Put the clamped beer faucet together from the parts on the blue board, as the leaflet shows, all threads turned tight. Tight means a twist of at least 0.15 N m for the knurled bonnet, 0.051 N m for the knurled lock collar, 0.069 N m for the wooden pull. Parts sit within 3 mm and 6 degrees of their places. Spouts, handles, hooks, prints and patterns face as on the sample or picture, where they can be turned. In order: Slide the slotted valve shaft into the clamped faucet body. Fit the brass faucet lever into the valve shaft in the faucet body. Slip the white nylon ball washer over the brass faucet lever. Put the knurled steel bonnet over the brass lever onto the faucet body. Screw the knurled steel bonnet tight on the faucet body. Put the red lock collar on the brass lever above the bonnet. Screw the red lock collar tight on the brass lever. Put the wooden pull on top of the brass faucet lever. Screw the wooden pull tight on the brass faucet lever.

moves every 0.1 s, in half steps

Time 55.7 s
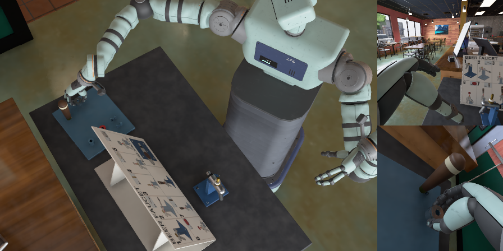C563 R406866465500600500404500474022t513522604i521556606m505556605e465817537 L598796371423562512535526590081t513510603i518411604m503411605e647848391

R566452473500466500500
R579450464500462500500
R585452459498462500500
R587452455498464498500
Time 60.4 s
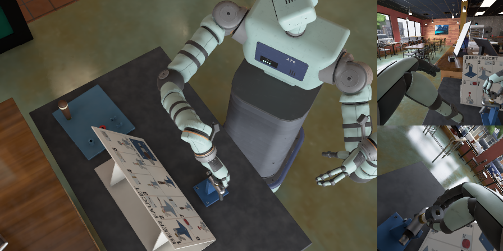C563 R528836377501600499563499422022t513521604i520556605m506556605e491822458 L598796370423562512535526590081t513510603i518411604m503411605e648848391

R500516504
R500516504
R498516504
R498512504500500502500
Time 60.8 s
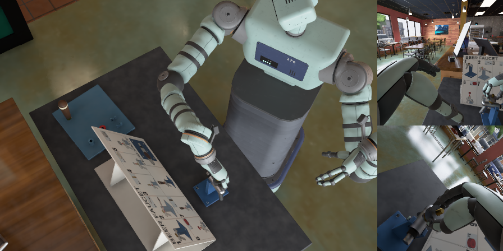C563 R528840377501600499563499422022t513521604i520556605m506556605e491825458 L598796370423562512535526590081t513510603i518411604m503411605e648848391

R500508502500504502500
R500504502500524502500
R498500504500548500500
R498500504500576500500
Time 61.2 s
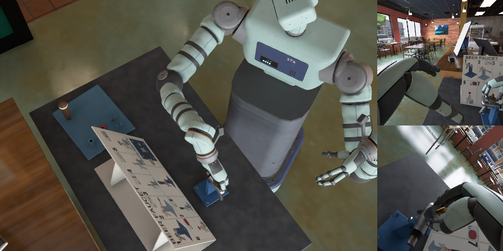C563 R528842377500600500547500412022t513521604i520556605m506556605e490825460 L598796370423562512535526590081t513510603i518411604m503411605e648848391

R498500504500598500500e498484496
R498500504500608500500
R500500504500612500500t500516495i499490497m499492497
R500500504500612500500
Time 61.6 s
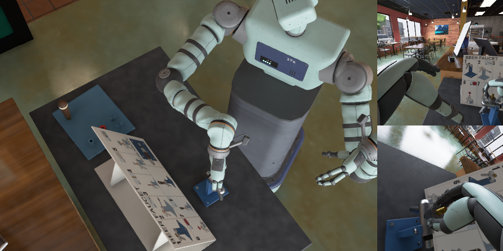C563 R528842377500600501471501404022t513522604i520556605m506556605e491819457 L598796370423562512535526590081t513510603i518411604m503411605e648848391

R498498504498608500500
R498498504498588502500
R498498504500562502500
R498498504500534502500
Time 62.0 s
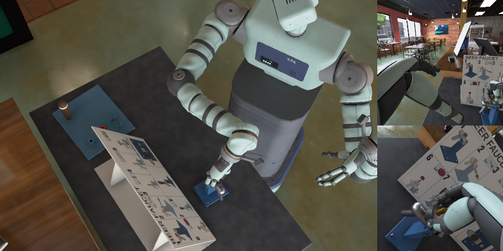C563 R528842377500600500419500441022t512521604i520556605m505556605e501809450 L599796370423562512535526590081t513510603i518411604m503411605e648848391

hold
hold
Rt502517495
R498496504500500500500
